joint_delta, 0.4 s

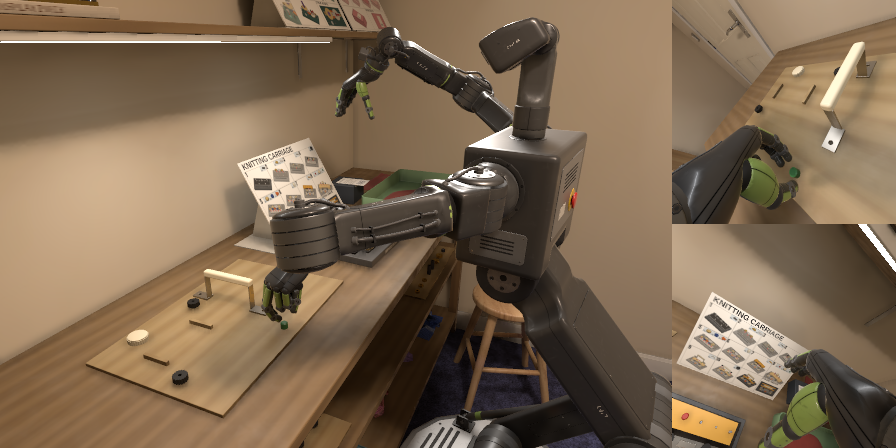R joints 115 35 -78 81 -101 93 -135, 563 -178 385, 0 0 -100, 100 0 0, 96, tips 15 -12 123, 21 106 124, 4 106 125, -13 107 122, -28 104 102. L joints 92 67 -109 128 54 -101 135, 380 355 48, 0 -2 -100, -32 -95 1, 26, tips 15 -27 125, 24 -67 126, 7 -67 126, -10 -40 66, -21 -39 60. Torso joints 364. Base. Camera -205 950 574, 56 -74 -37, -80 -59 -1

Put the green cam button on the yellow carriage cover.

Rt500500500 L474489488482472514509499t500499500r500500500l500500500 B500500500
